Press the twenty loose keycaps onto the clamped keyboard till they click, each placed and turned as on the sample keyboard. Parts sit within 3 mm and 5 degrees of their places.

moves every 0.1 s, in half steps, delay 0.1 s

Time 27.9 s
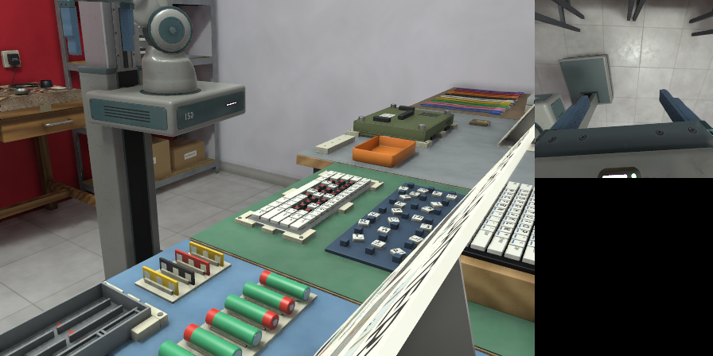C520 R428515456499600500452500412110e378440526

hold
B504500500
B516500500
B531500500
B546500500
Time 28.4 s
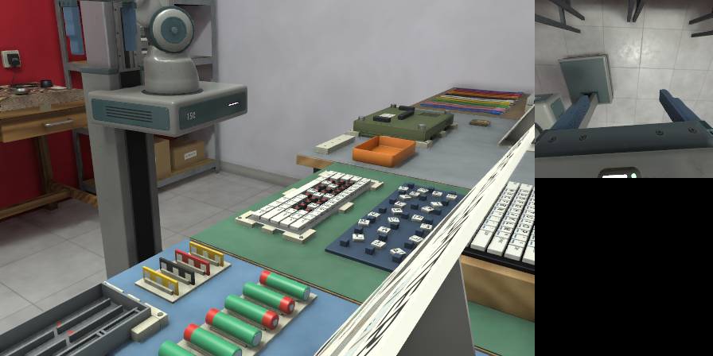C520 R433515453499600500452500412110e384440523

B555500500
B560500500
B560500500
B555500500
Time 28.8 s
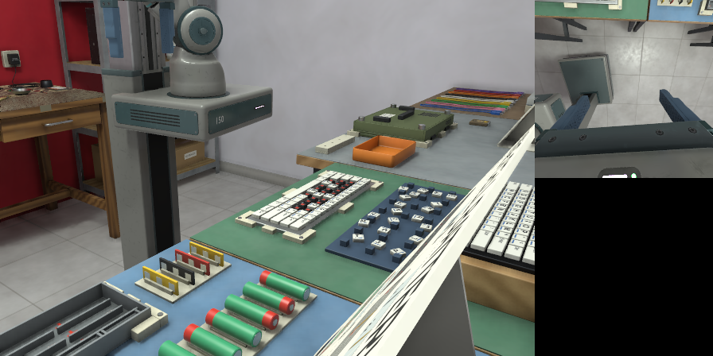C520 R455515441499600500452500412110e405440511

B545500500
B531500500
B515500500
hold
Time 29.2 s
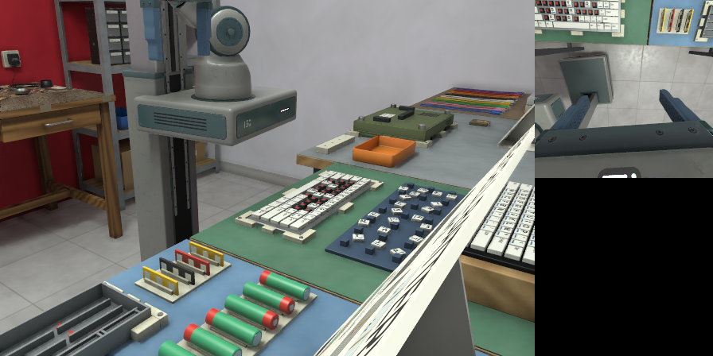C520 R467515434499600500452500412110e417440504

hold
hold
hold
hold
